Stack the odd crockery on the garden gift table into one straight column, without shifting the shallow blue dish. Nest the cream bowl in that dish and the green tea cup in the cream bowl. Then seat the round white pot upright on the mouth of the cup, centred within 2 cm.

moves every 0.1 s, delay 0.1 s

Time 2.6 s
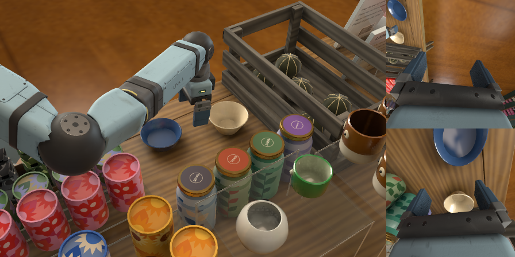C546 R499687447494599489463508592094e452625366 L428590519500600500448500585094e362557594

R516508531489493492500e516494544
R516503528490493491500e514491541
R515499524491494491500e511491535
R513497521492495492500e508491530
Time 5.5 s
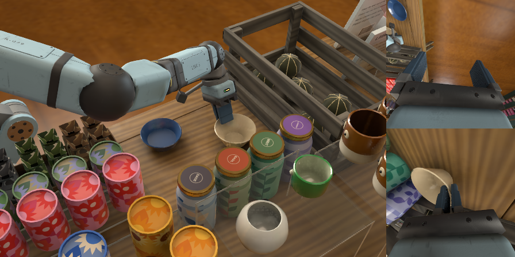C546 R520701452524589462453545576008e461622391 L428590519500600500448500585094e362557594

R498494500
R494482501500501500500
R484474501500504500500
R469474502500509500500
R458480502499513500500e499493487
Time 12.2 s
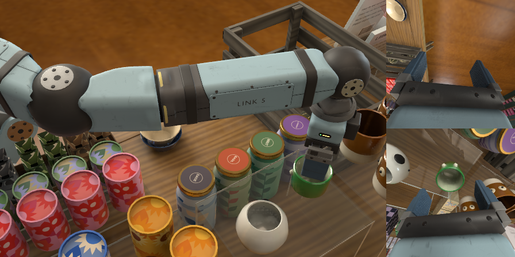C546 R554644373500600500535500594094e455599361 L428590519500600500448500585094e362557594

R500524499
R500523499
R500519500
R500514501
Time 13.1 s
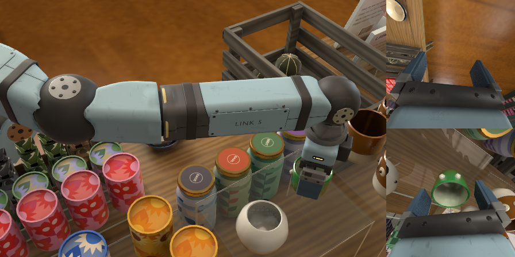C546 R554657373500600500535500594094e455605363 L428590519500600500448500585094e362557594

R500500500500500500460
R500500500500500500460
R500500500500500500460
R500500500500500500490
R500500500500500500490
R498493502500500500490
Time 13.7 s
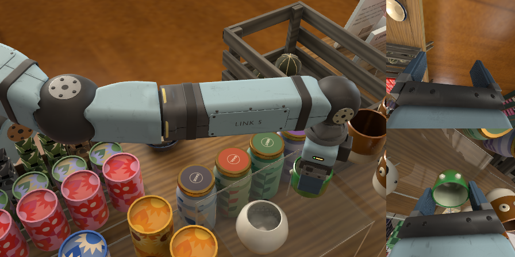C546 R554657373500600500535500594070e455605363 L428590519500600500448500585094e362557594

R495482505
R488474511
R477473520
R469480528e483492471
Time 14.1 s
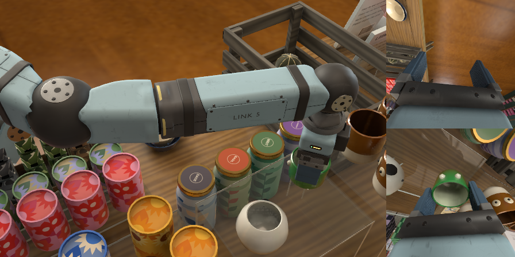C546 R552651375500600500535500594070e453603358 L428590519500600500448500585094e362557594

R464489532e484495474
R462495535e485497478
R462498535
R462499535
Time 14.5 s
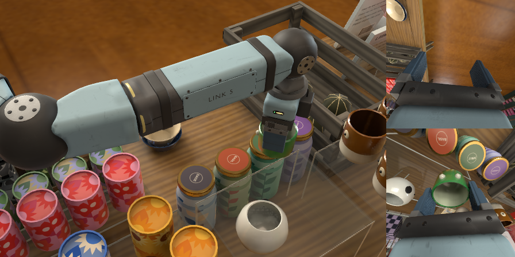C546 R537645389501600499535500594070e446600346 L428590519500600500448500585094e362557594

R461499536
R461500536
R461500535
R462500535
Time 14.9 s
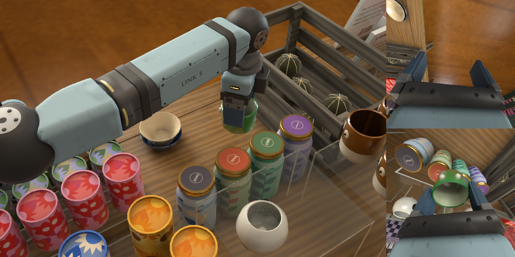C546 R520645404501600500535500594070e442600341 L428590519500600500448500585094e362557594

R462500536e500499500
R462502536e501498501
R462505535
R463511534
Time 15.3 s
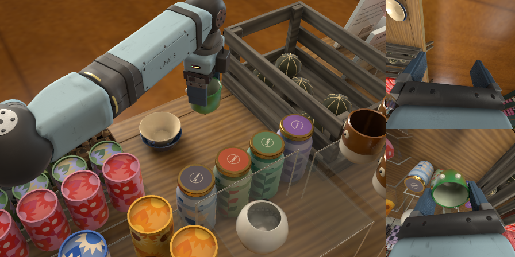C546 R503645420500600500535500594070e441600341 L428590519500600500448500585094e362556594

R465518533
R468526530
R472533526
R477539521
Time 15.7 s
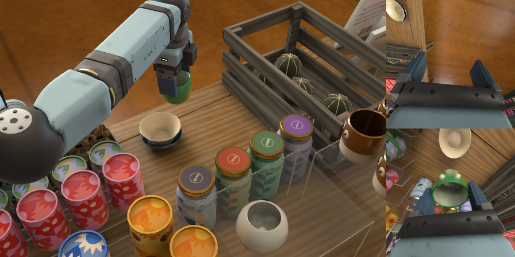C546 R487653434500600500535500594070e443603344 L428590519500600500448500585094e362557594

R483541516e505511509
R488538511
R490534509
R492529507
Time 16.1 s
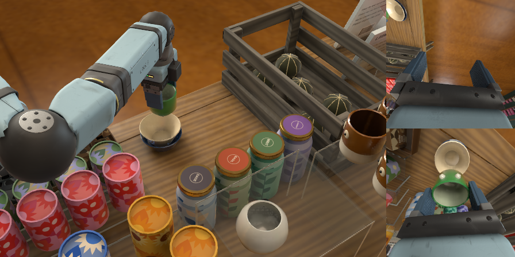C546 R479670441500600500535500594070e446609348 L428590519500600500448500585094e362556594

R494523505
R495516503
R498507502
hold
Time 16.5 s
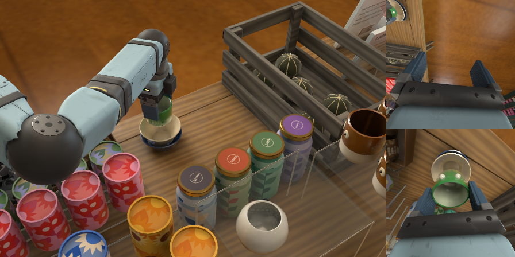C546 R476681444500600500535500594070e446613351 L428590519500600500448500585094e362556594

hold
hold
R500510499
R501521499
R501523500
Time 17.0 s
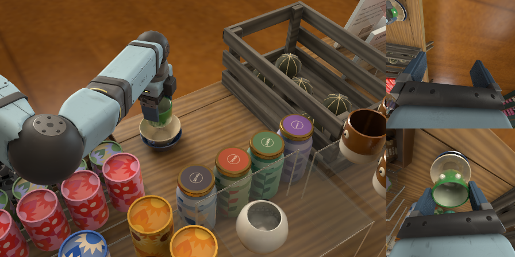C546 R476683444500600500535500594070e447614351 L428590519500600500448500585094e362556594

R501521500
R500518501
R500515500e502503504
R500512500
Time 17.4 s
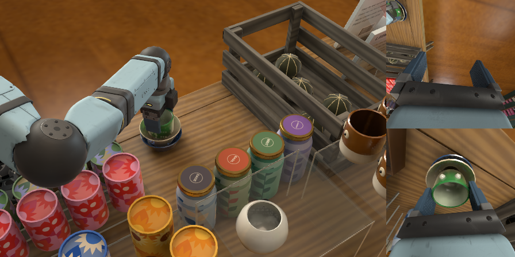C546 R476693444500600500535500594070e447618353 L428590519500600500448500585094e362556594

R500508500
R500504500
hold
hold
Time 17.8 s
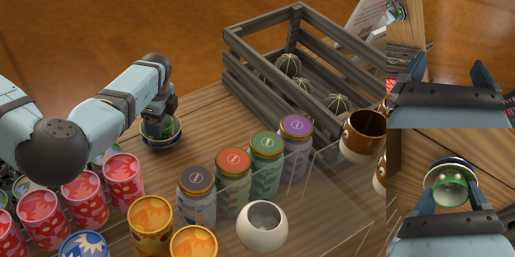C546 R476696444500600500535500594070e447618354 L428589519500600500448500585094e362557594

R500503499500500500510
R500503499500500500508
hold
R500502500
hold
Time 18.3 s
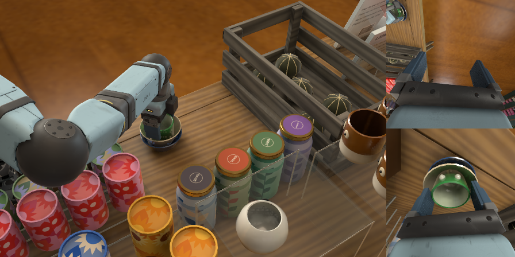C546 R476697444500600500535500594078e447619354 L428590519500600500448500585094e362557594

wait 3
R500485500
R501468498
R504456493
R507452487
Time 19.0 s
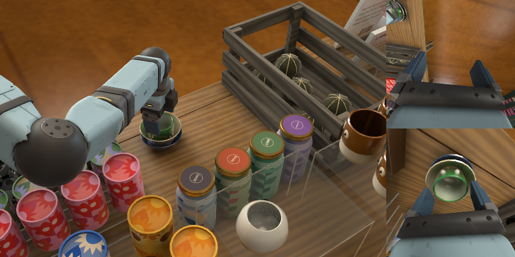C546 R477690443500600500535500594078e447616352 L428590519500600500448500585094e362557594

R510453481
R512455477e490478481
R513456475
R514458473
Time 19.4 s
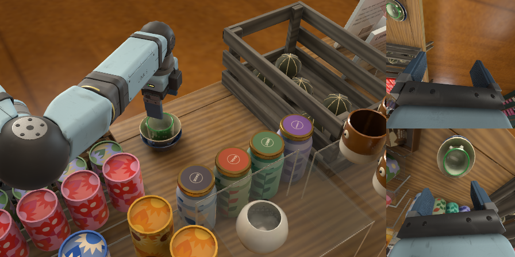C546 R481669436500600500535500594078e443607344 L428590519500600500448500585094e362557594

R517464468
R520470463
R522475459
R522480457
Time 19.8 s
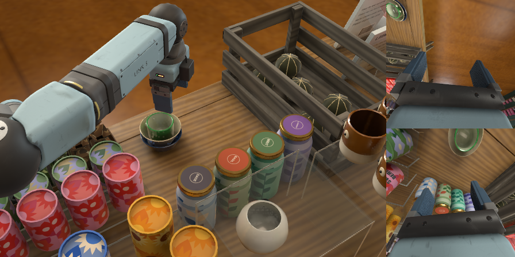C546 R488653421500600500535500594078e437601336 L428590519500600500448500585094e362557594

R523485455
R524489454
R524492454
R524494454
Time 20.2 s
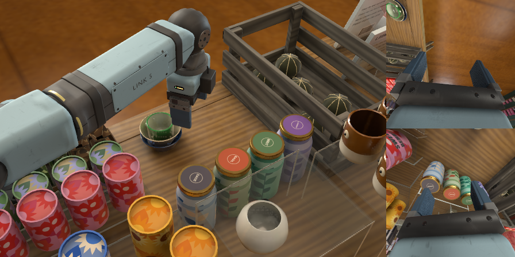C546 R499645402500600500535500594078e430597329 L428590519500600500448500585094e362556594

R524496453
R524498453
R525499453
R525500454
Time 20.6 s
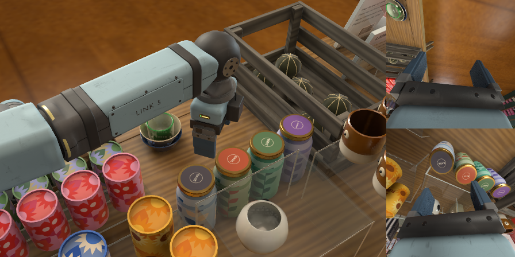C546 R509643381499600500535500594078e426595326 L428590519500600500448500585094e362556594

R524500454
R523500455
R521500459
R519501464
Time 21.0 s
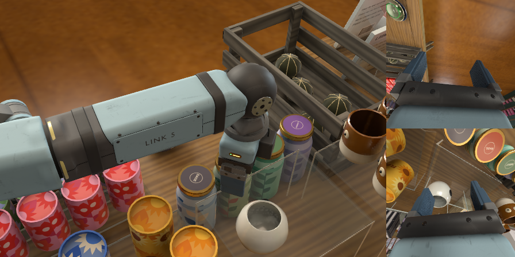C546 R520643360499600500535500594078e426595326 L428590519500600500448500585094e362556594

R517501469
R514500476
R508500487e504498502
hold
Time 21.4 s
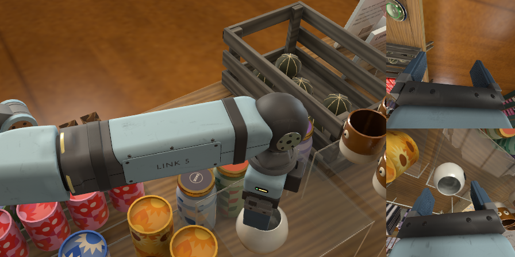C546 R527643346499600500535500594078e429597328 L428590519500600500448500585094e362556594

hold
hold
R500510500500500500516
R500520501
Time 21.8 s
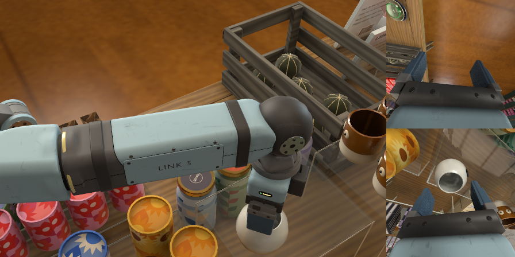C546 R528643345500600500535500594078e429596328 L428590519500600500448500585094e362557594

R500526501
R500529500
R500527500
R500523500
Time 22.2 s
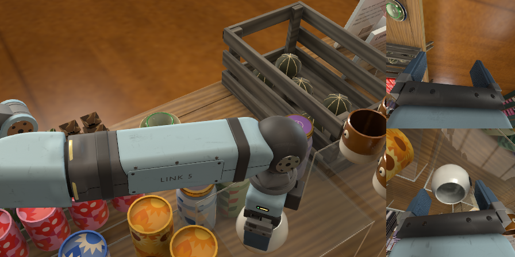C546 R528654345500600500535500594094e430598329 L428590519500600500448500585094e362557594

R500518500
R500514500
R500508500
hold
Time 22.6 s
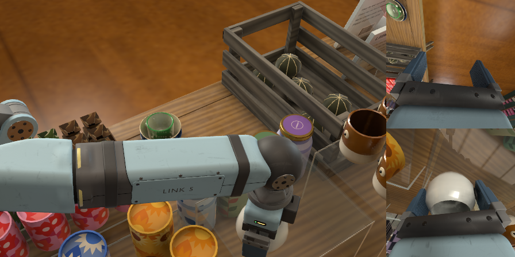C546 R528662345500600500535500594094e431599330 L428590519500600500448500585094e362557594

hold
R499499500500500500460
R500500500500500500460
R500500500500500500460
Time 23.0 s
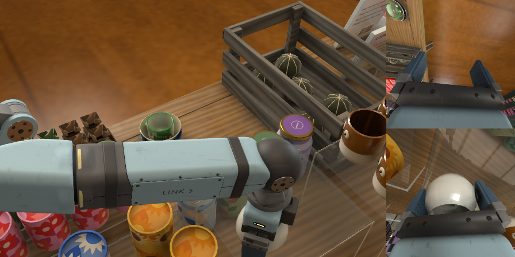C546 R528663345500600500535500594088e431599330 L428590519500600500448500585094e362557594

R500500500500500500490
R500498501500500500490
R498488504500500500490
R495476510
R488473521
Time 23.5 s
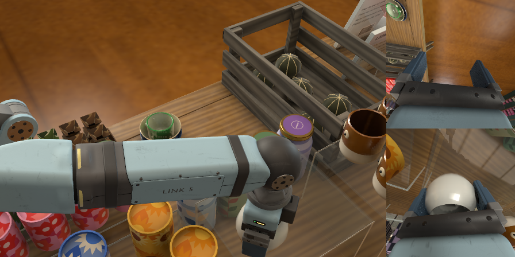C546 R528661346500600500535500594087e430599329 L428590519500600500448500585094e362557594

R482476534
R479484541
R477492545
R476497546
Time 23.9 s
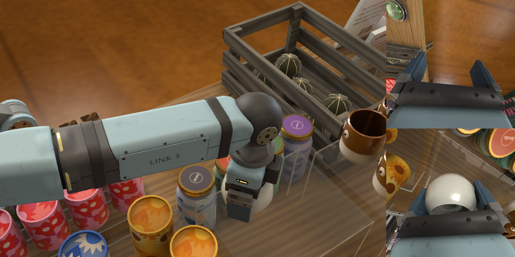C546 R521651359500600500535500594087e427596326 L428590519500600500448500585094e362557594

R476499546
R476499546
R476500546
R476500547
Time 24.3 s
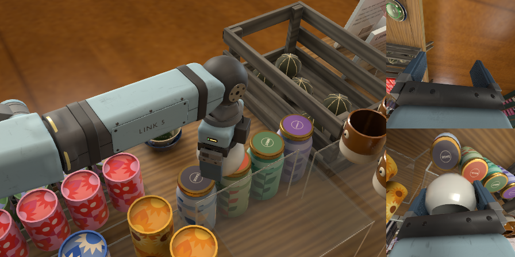C546 R510650380500600500535500594087e426596326 L428590519500600500448500585094e362557594

R476500547e509501506
R476500546
R476499547
R476501546
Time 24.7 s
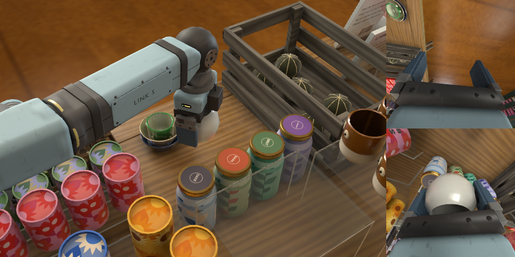C546 R499650400500600500535500594087e429597329 L428590519500600500448500585094e362556594

R476502546
R476506545
R477511544e517508518
R479520541e518509521
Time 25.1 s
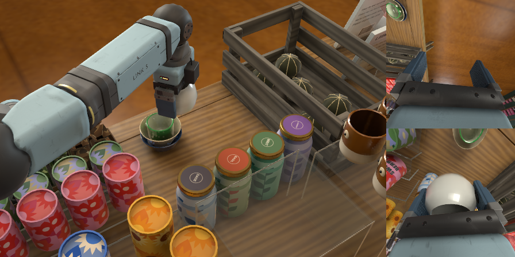C546 R488652421500600500535500594087e436601335 L428590519500600500448500585094e362557594

R481527537e517512522
R484533531
R487535524
R491535517
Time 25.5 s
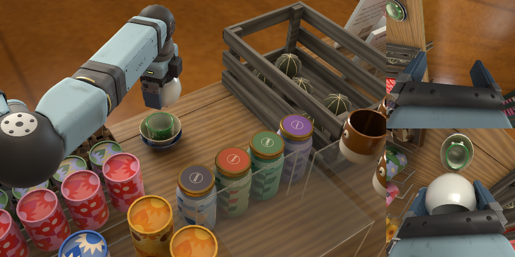C546 R480664437500600500535500594087e444606344 L428590519500600500448500585094e362556594

R494531512
R495526508
R496520506
R498511504
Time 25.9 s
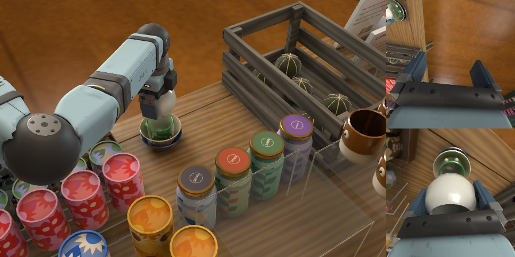C546 R477678443500600500535500594087e446612350 L428590519500600500448500585094e362557594

hold
hold
hold
hold
R500507500
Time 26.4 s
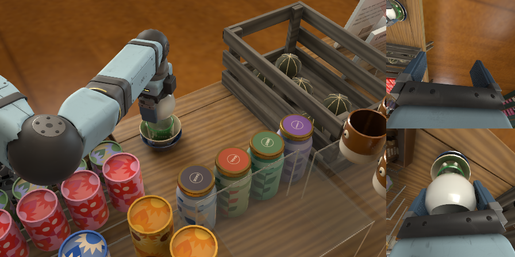C546 R476681444500600500535500594087e446614351 L428590519500600500448500585094e362557594

R500515500
R500516500
R500513500
R499510500e501500501
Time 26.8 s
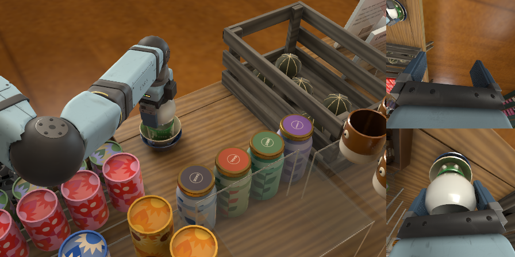C546 R476686444500600500535500594087e446615351 L428590519500600500448500585094e362557594

R499507500
R500503500
R500501500
hold
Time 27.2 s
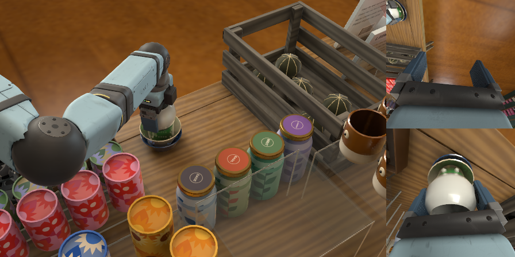C546 R476689444500600500535500594087e447616352 L428590519500600500448500585094e362557594

hold
R500500500500500500510
hold
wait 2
R500495500
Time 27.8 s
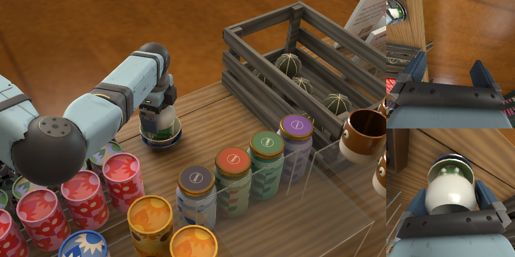C546 R476689444500600500535500594094e447616352 L428590519500600500448500585094e362557594

R500486500
R500476500
R500468500
R500462500
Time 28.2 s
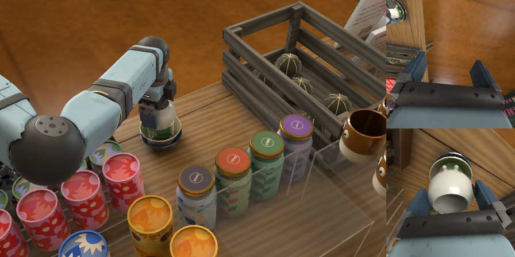C546 R476684444500600500535500594094e447614351 L428590519500600500448500585094e362557594

R500460500
R500461500
R500465500
R500469500e501487498
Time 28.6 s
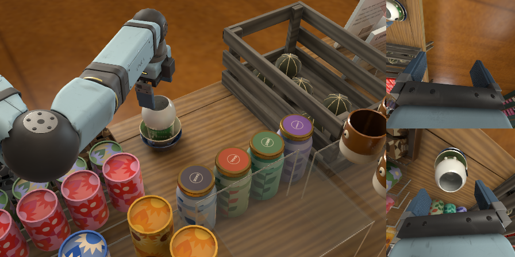C546 R476666444500600500535500594094e446609349 L428590519500600500448500585094e362557594

R500474500
R500482500
R500492500
hold
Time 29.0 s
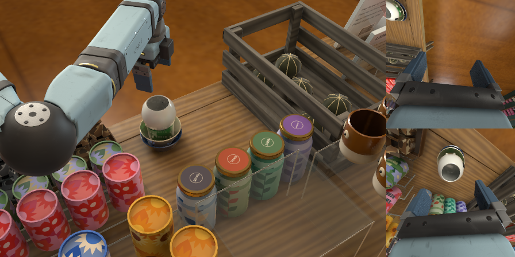C546 R476655444500600500535500594094e446605348 L428590519500600500448500585094e362557594

hold
hold
hold
hold
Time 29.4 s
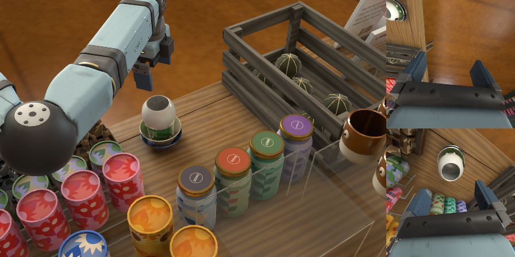C546 R476654444500600500535500594094e446605348 L428590519500600500448500585094e362557594

hold
hold
hold
hold
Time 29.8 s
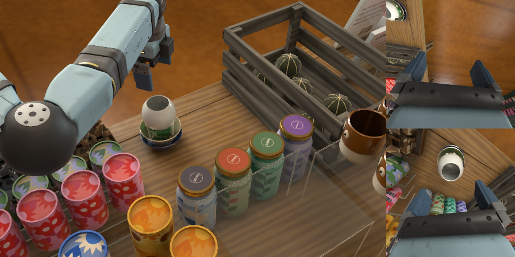C546 R476654444500600500535500594094e446605348 L428590519500600500448500585094e362557594

done
